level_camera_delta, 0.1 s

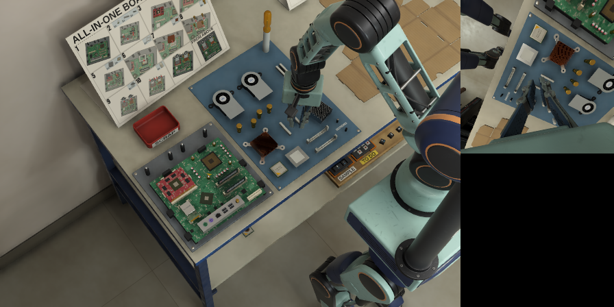R 155 1433 853, 0 100 0, -99 0 14, 13. Base. Camera 1521, -2 88 47, 100 2 0

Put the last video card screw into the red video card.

R550500521499536499500 B500500500
